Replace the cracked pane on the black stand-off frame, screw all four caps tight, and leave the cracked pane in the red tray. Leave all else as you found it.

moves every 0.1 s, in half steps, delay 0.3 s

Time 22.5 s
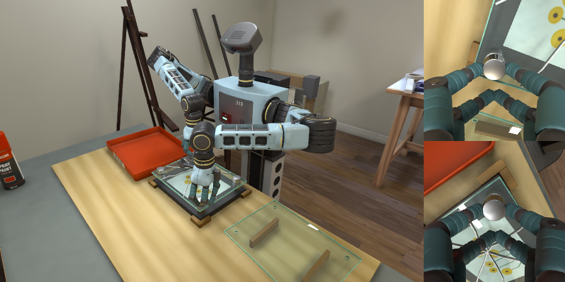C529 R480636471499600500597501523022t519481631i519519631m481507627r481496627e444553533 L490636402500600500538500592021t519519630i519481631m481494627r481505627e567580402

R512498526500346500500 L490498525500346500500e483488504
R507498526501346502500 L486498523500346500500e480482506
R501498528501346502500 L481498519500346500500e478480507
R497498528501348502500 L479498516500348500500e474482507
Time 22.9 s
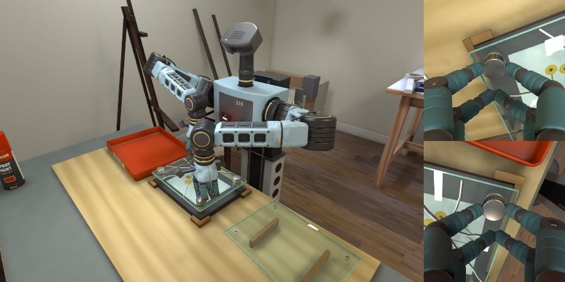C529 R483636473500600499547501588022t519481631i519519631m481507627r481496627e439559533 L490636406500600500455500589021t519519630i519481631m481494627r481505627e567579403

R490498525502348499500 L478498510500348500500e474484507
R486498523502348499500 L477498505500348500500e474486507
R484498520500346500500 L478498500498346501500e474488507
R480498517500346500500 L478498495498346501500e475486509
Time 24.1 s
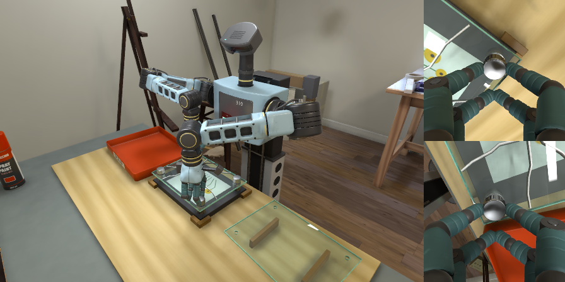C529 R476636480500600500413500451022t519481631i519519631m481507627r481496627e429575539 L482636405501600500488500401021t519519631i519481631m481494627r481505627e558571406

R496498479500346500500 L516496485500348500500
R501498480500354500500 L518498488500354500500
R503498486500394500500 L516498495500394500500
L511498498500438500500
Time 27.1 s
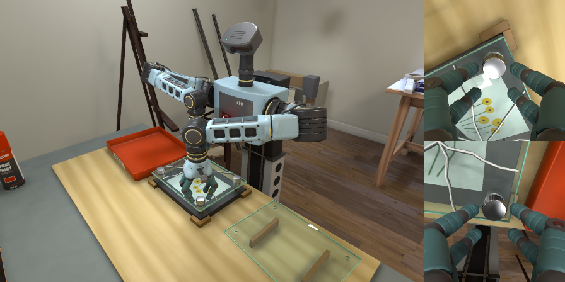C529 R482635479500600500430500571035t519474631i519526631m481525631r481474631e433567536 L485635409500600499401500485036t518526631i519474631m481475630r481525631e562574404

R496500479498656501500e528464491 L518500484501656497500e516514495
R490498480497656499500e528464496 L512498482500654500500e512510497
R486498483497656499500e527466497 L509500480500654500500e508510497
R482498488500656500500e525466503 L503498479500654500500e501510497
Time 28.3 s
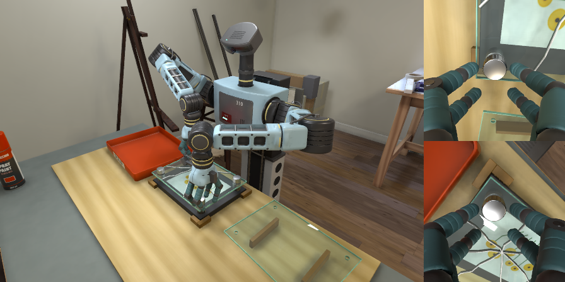C529 R477636471499600500596501474035t519474631i519526631m481525631r481474631e446550534 L489635401500600500577500564036t518526631i519474631m481475630r481525631e566581402

hold
hold
hold
hold
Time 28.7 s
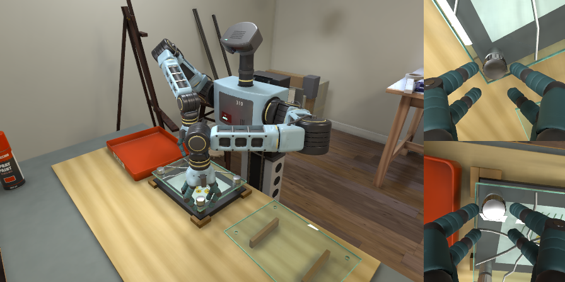C529 R475635472499600500574501433035t519474631i519526631m481525631r481474631e449546536 L487635400500600500597500523036t518526631i519474631m481475630r481525631e564581402

hold
R499500503
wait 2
R499500503499500498500t500510500i500494499m500490500r500510500 L502500503t500490500i500511500m500510500r500490500
Lt500496499i500506498m500505499r500494498
R499500503497498499500t500505500i500494500m500496500r500505500 L502500503500498500500t500497500i500504500m500503500r500496500
R501500502497496499500t500498500i500495500m500496500r500504500 L502500503500496500500t500501500m500504500r500496500
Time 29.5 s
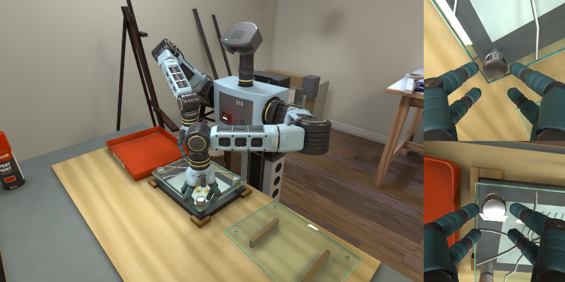C529 R475635472499600500574501433035t519475631i519526631m481525631r481475631e449546535 L487635400500600500598500522035t518525631i519474631m481475631r481525631e564581402

R503500501500494500500t500504499i500496499m500497499r500504499 L504500502500494500500i500499501m500503501
R503500501500488500500t500511496i500487495m500486495r500514495 L504500502500488500500i500499500
R504500500500470500500t500518493i500478491m500479490r500522490 L505500504500470500500t500497499i500505499m500503499r500497499
R508500497500446500500t500519492i500476489m500479489r500521489 L509498506500446500500t500490497i500516495m500513495r500487495
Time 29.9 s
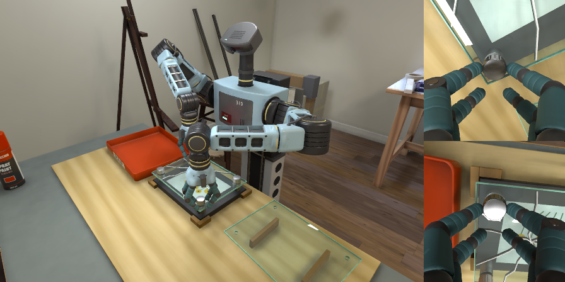C529 R475635472500600499575499434026t519479631i519521631m481517631r481483631e449546536 L487636400500600500597500523027t518522631i519478631m481481630r481519631e564581402

R514500496500410500500i500476489m500486493r500514492 L514498510500412500500t500484494i500525490m500521490r500478490
R521498496498380501500t500518493r500513493 L516498514500382500500t500484494i500526489m500521490r500479490e513492501
R523498499498360501500i500475489 L516498518500362500500t500483494i500526489e511488502
R527498504498352501500 L515496524500352500500
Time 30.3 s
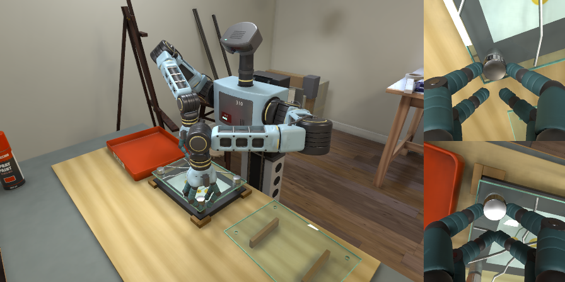C529 R476636472500600500586500450022t519482630i519520631m481506626r481495627e448548535 L488636400500600500591500542023t518519630i519480631m481489629r481511629e565581402

R525498510500350500500 L512496526500348500500
R523498514500348500500 L506498527500348500500i500526488
R519498519500348500500 L501498528500348500500e495488503
R517498522498346501500 L496498527500346500500e491486504
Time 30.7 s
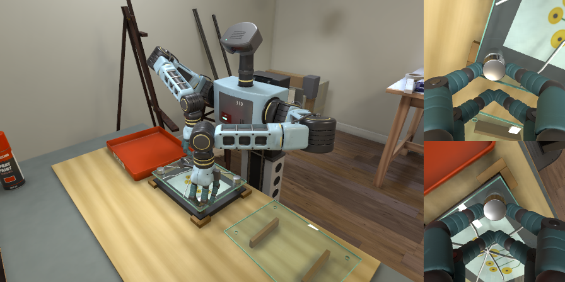C529 R479636471500600499597500523022t519482630i519520630m481506626r481495627e443553534 L490636403500600500538500593021t518518630i519481631m481494626r481505627e567580402

R512500526498346501500 L490498525498346501500e486484504
R506500527498346501500 L486498523498346501500e482486505
R501498528501348502500 L483498518501348502500e478482507
R496498527501348502500 L481498515501348502500e474484507
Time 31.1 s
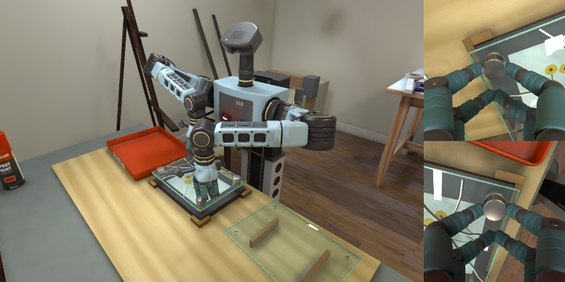C529 R483636473500600499546500589022t519482630i519520631m481506626r481495627e439559533 L490636406500600500455500589021t518519630i519481631m481494626r481505627e567578403

R490500525500348500500e476532518 L478498510500348500500
R486500523500346500500e475532521 L477496505500346500500
R481498519498346501500e477534520 L477496501500346500500
R479498516498346501500e477536520 L478498495498346501500
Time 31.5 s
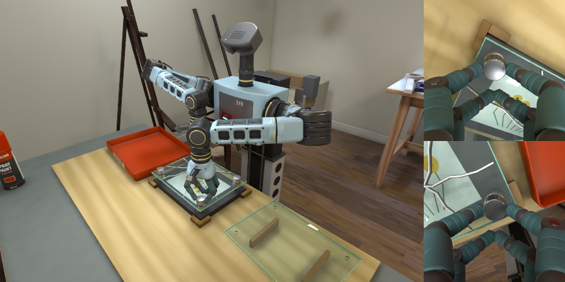C529 R483636477500600500464500593021t519482630i519520631m481506626r481495627e435565534 L487636409500600500403500526021t518519630i519481631m481494626r481505627e564576404

R476498511500346500500e480534517 L480498491498346501500
R474498505500346500500e483534514 L484496486498346501500
R476498499500346500500e487532509 L487496484499348503500
R477500494498348501500e489530505 L492496481499348503500
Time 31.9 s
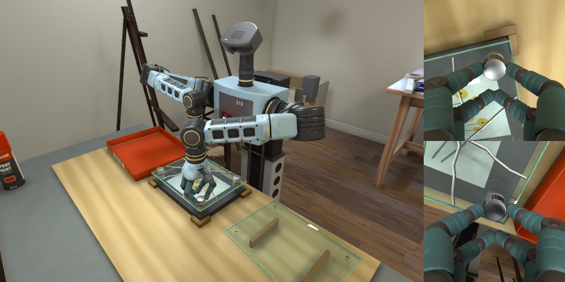C529 R480635480500600499406500533022t519482630i519520631m481506626r481495627e431570537 L484636408500600500417500444021t518519630i519481631m481494626r481505627e560573405

R481498489498348501500e492530498 L496498479501348502500
R483498485498348501500e494528494 L500496478500346500500
R487498480500346500500e497526488 L506498480500346500500
R490498478500346500500e499522484 L511496481498346501500
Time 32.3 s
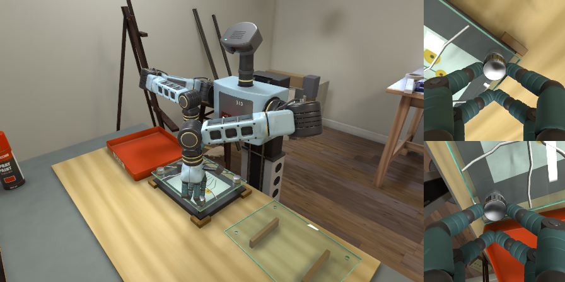C529 R476635480500600500413500451021t519482630i519520631m481506626r481495627e428575539 L482636405500600500487500401021t518519630i519481631m481494626r481505627e558571406

R496498476500346500500e501518480 L516496485498346501500
R502496477500354500500 L518494488499354503500
R504494483500394500500 L515492493501394502500
R503494491498440501500 L509492496501440502500
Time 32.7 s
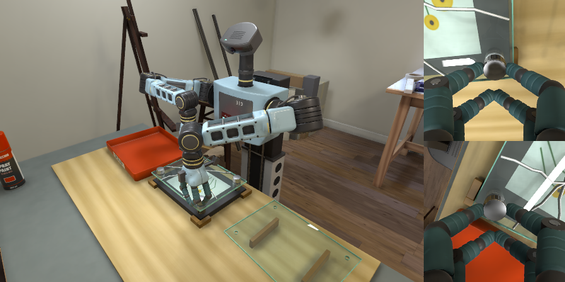C529 R474635477500600500480500402022t519482630i519520631m481506626r481495627e427580538 L483635401500600499567499425021t518519630i519482631m481494626r481505627e558569407

R503494498 L506492501500474500500
hold
hold
hold
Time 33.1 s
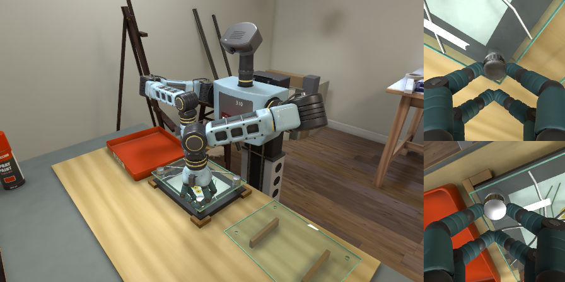C529 R474635474500600500535500406022t519482630i519520631m481506626r481495627e428582535 L485635400500600500596500472021t518519630i519481631m481494626r481505627e560567408

hold
R502498503502502499500t500513496i500480492m500491496r500510495 L500496504502502499500t500487495i500520492m500510495r500490495
R500500504502506499500t500504499i500493498m500497499r500503499 L500498504502506499500t500496499i500507498m500503499r500497499
R500500507502520499500t500499500i500501500m500501500r500499500 L498500504503522501500t500501500i500499500m500499500r500501500
R500500512502542499500t500497500i500503500m500503500r500497500 L494498506501542502500t500503500i500497500m500497500r500503500
R502500518502580499500t500495500i500505500m500505500r500495500 L489498509500580500500t500505500i500495500m500495500r500505500
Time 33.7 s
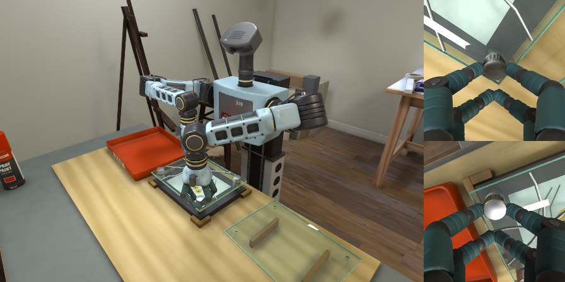C529 R474635474500600499537500407022t519482630i519520631m481506627r481495627e428582535 L485635400500600499597500474021t518519630i519481631m481494627r481505627e560566408

R502500522500616500500t500493500i500507500m500513502r500486502 L485498514500616500500t500507500i500494499m500487502r500514502
R505500526500642500500t500496500m500514503r500485503e499480520 L486500519500642500500m500486503r500515503
R507498526500654500500i500501500m500513503r500487503e502474518 L488500522500654500500t500501500i500498500m500487503r500513503
R515498524500660500500r500492502e503472515 L493500526500660500500r500508502
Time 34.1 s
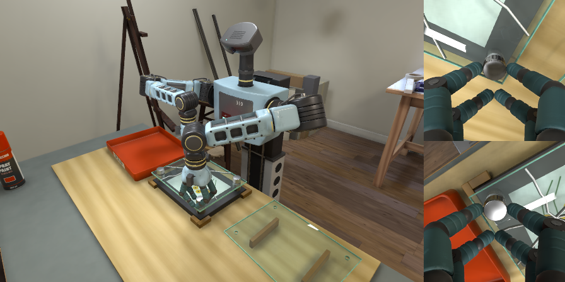C529 R474635475500600500517500401028t519479631i519523631m481509627r481492627e428581536 L484635400500600500589500454028t518522631i519478631m481491627r481508627e560568407

R519498521500660500500m500505501r500495501e507472507 L497498528500660500500m500495501r500505501
R523498516500660500500m500503501e508472502 L503498527500660500500m500497501r500503501
R524498511500662500500e511470498 L507498526500660500500
R525498505500662500500e515468490 L512500523500662500500
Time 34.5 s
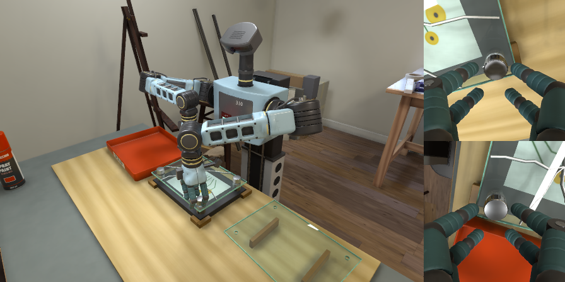C529 R475635479500600500440500420037t519474631i519527631m481523630r481477630e428578539 L482635403500600500527500404036t518526631i519474631m481477630r481523630e558570406

R526500500502662499500e517466486 L517500520501662502500
R524500494502660499500 L523498516501660502500
R523498488500660500500 L525498513501660502500
R519498485501660502500 L526498507498660501500e520512494
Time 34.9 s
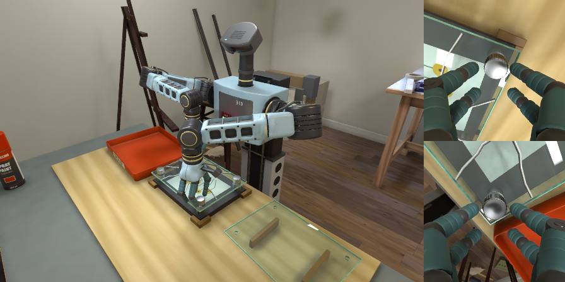C529 R478635480500600500400500498036t519474631i519526631m481525631r481475631e429573539 L482635407500600500442500419035t518526631i519474631m481475631r481526631e559573405

R514498481501662502500 L526498500498660501500e523512495
R509500480500662500500e530462483 L524498494500660500500e523512495
R505498478500662500500e529460486 L522498490500662500500e520516494
R499498477500660500500e528462489 L519500485500662500500e516516495
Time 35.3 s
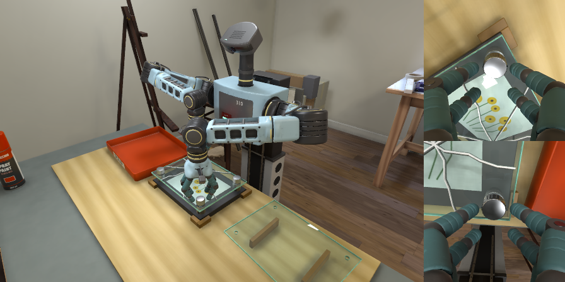C529 R482635479500600500435500576036t519474631i519526631m481526631r481475631e433567536 L486635409500600500400500495035t518526631i519474631m481474631r481526631e562575404

R493498478500660500500e530464490 L517500482500662500500e513516494
R488500482500660500500e527464494 L510498479500660500500e507514496
R483500485501660502500e528464499 L505498478500660500500e502514496
R479500490501662502500e528464503 L499498479500660500500e496512498
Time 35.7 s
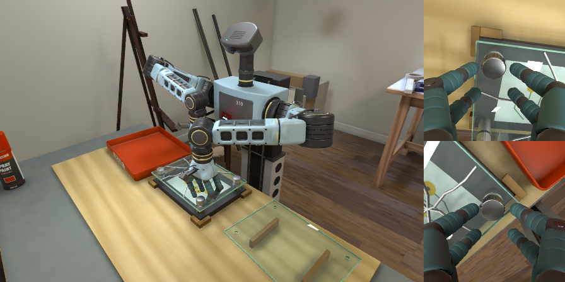C529 R483635475501600500520500598036t519474631i519526631m481526631r481475631e437561533 L489635407500600500434500575035t518526631i519474631m481474631r481526631e566578403

R477498494500662500500e529464505 L494498480498662501500e492510498
R476498499500660500500 L488500482498662501500e484510498
R476498504500652500500 L485498484498652501500e483508499
R483498506500610500500 L487500492500610500500
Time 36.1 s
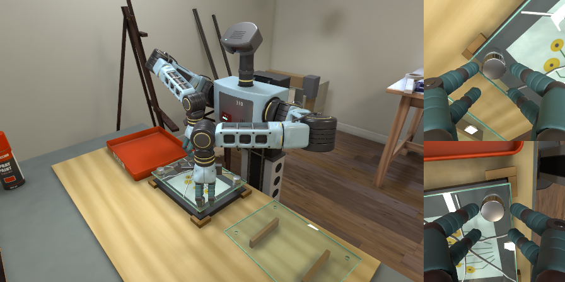C529 R481635472500600501589499546036t519474631i519526631m481526631r481475631e442555533 L491635403500600501517499599035t518526631i519474631m481474631r481526631e567580402

R489498505500564500500 L493500497500564500500
hold
hold
hold
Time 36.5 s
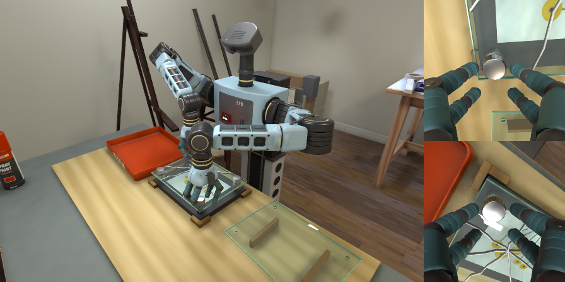C529 R477635471501600500594499466036t519474631i519526631m481526631r481475631e447549535 L489635400500600500584500555035t518526631i519474631m481474631r481526631e565581402

hold
hold
R502500503499498503500t500510500i500489500m500490500r500510500 Lt500490500i500511500m500510500r500490500
Rt500504499i500494499m500494499r500506499 L501498502497498499500t500496500i500507499m500506499r500494499
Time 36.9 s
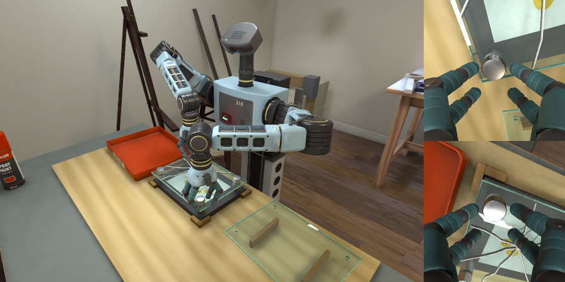C529 R476635472501600500589499455036t519474631i519526631m481526631r481475631e447548535 L488635400500600500590500544035t518526631i519474631m481474631r481526631e565581402

R501500502499496503500t500503500i500497500m500496500r500503500 L501498502497496499500t500497500i500504500m500504500r500496500
Rm500495500r500504500 Lm500505500r500495500
R501498502500494500500t500499500r500503501 L502498503500494500500
R503498501500488500500 L502498503500488500500t500499500i500503499m500501500r500499500
R506500501500470500500t500503499i500495499m500496499r500503499 L505498504500468500500t500492498i500513496m500509496r500491496
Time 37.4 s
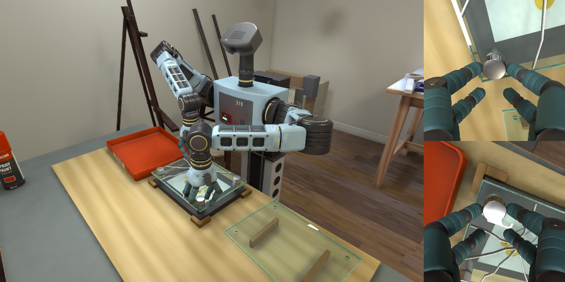C529 R476635472499600500590500456027t519479631i519522631m481520631r481480630e448548535 L488635400500600500589500545026t518521631i519478631m481480631r481520631e565581402

R510500501500446500500t500510497i500485495m500487495r500512495 L507498507500446500500t500486495i500522491m500518492r500482492
R516500502500410500500t500516494i500476490m500479490r500521490 L513498513500410500500t500483493i500526488m500522489r500478489
R521500503500380500500t500517494i500475489m500479489r500521490 L514498517500380500500i500525489m500516492r500484492
R523498506500360500500i500475489m500486493 L512498523498360501500t501483494i500527489m500512494r500488494e508488502
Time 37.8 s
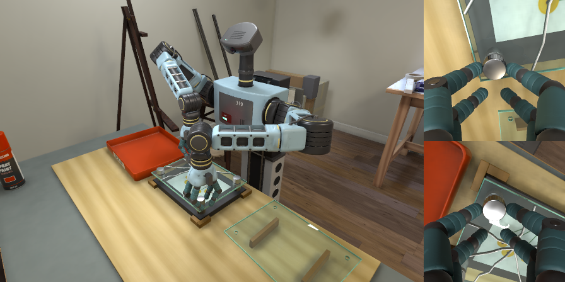C529 R477635471499600500594501465026t519479630i519521631m481515631r481484631e447549535 L489635400500600500584500554024t518520631i519480631m481486629r481514629e565581402

R524498511500352500500 L509498525498350501500e507486503
R521498515500348500500 L506498527501346502500e499488503
R519498519500346500500t500517494 L499498527501346502500e495488503
R515498524500346500500 L493498526501346502500e486486504
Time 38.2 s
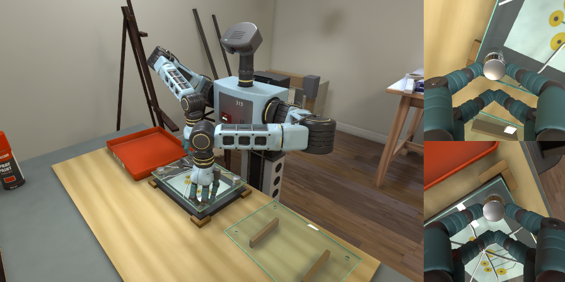C529 R480635471499600500596501529022t519481630i519519630m481505627r481494627e444553533 L490635402500600499534501594022t518519630i519481631m481494626r481506626e567581402

R512498526500346500500 L489498524500346500500
R506498527500346500500 L485498521500344500500
R501500528503346501500e474534512 L481498519500344500500
R496498527503346501500e475532514 L478496514498344501500
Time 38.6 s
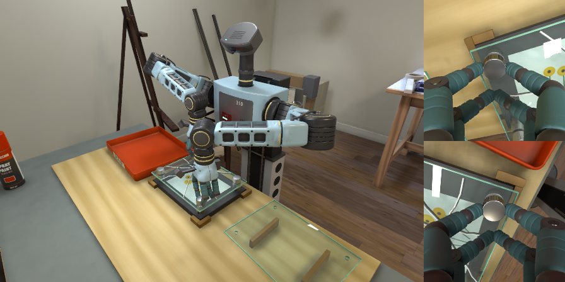C529 R483635474499600499540501592022t519481630i519519630m481505627r481494627e439559533 L490635406500600500451500587022t519519630i519481631m481495626r481506626e567578403

R492496524501352502500e476530515 L479494509498354501500
R493494519500392500500e483524514 L484494505500392500500
L492494505
hold
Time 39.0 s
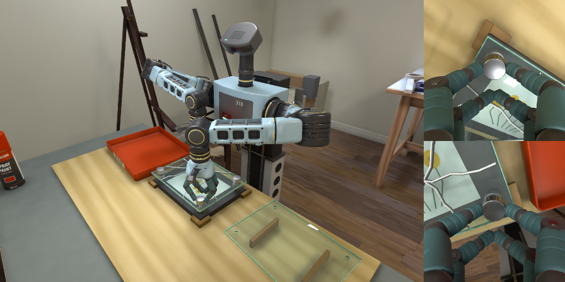C529 R483635477499600500457500590022t519481630i519519630m481505627r481494627e435565534 L487635408500600500402500519022t519519630i519481631m481495626r481506626e564576404

R500496504500492500500 L501496502498492501500
L501496502
hold
hold
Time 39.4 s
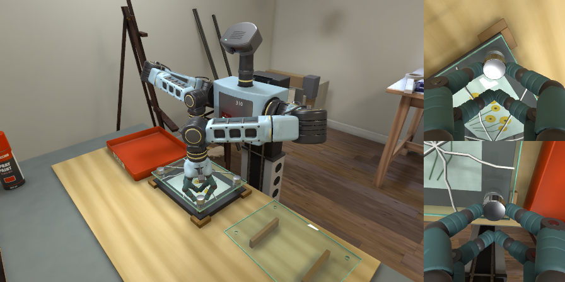C529 R482635479499600500428500569022t519481630i519519630m481505627r481494627e433567536 L485635409501600500401501483022t519519630i519481631m481495626r481506626e562575404

hold
R499478498 L501484502t499483494i501527488
R493458493 L500472500500494500500
R472454464500502500500 L495460489501460502500i501527488
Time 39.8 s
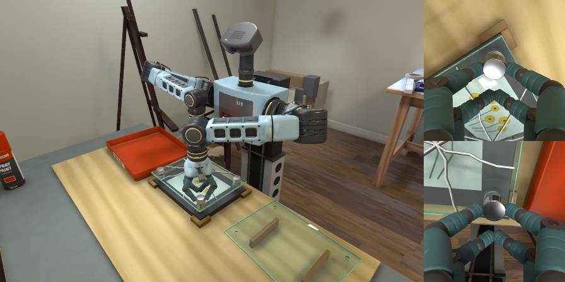C529 R482634479499600500427500568022t519481630i519519630m481505627r481494627e433567536 L485634409500600499401500483022t519519630i519481631m481495626r481506626e562575404

R449466433500504500500 L491460472501422502500i501527488e489478509
R430480407500504500500 L489470445500394500500i501527488
R419492393500506500500 L487482420500382500500i501527488
R414498389 L490492404500376500500i501527488
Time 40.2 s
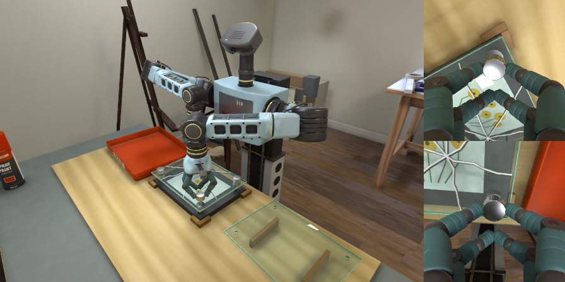C529 R479629476499600500428500569022t519481630i519519630m481505627r481494627e433566537 L485630408500600500404500472022t518519630i519481631m481495626r481506626e562574405

R414500389498506501500e524520437 L494498399500374500500i501527488
R414500389498506501500e531520430 L500510405500374500500
R414500389498506501500 L502524415498374501500
R414500389497506502500 L504544436497374499500
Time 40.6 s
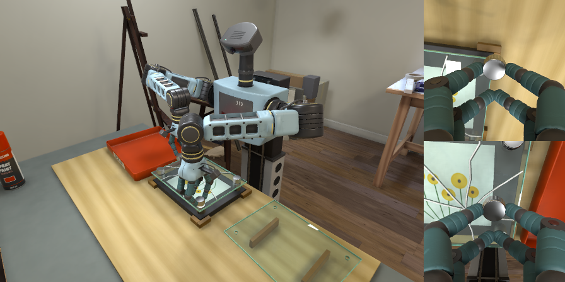C529 R467627458500600501429500571022t519481630i519519630m481505627r481494627e435569529 L483627395500600500441500419022t518519630i519481631m481495626r481506626e559572406

R415504391497506502500 L503558457497374499500
R423520402 L506566472498374501500
R436542420497504502500 L508566483498380501500
R458570451 L508562490500414500500e492516498
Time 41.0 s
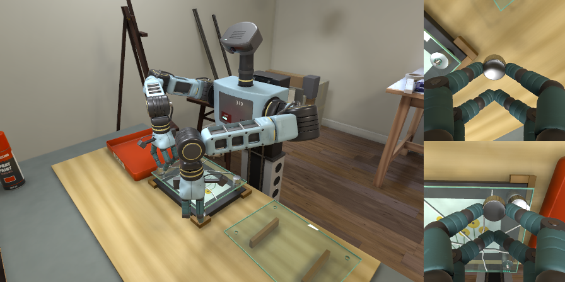C529 R453627440501600501432500573022t519481630i519519630m481505627r481494627e441573517 L483632381500600501508501400022t518519630i519481631m481495626r481506626e556573406

R478588476498502504500 L505554497500450500500
R491592494 L502542503
R497584502 L500530504
R500564504 L500522504
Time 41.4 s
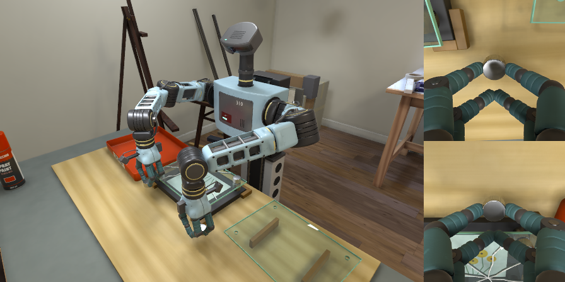C529 R444635427501600501433500574021t519481630i519519630m481505627r481494627e451581504 L484643378500600500562500422022t518519630i519481631m481495626r481506626e555576405

R502542503 L502516503
R502522503 L502510503
hold
hold
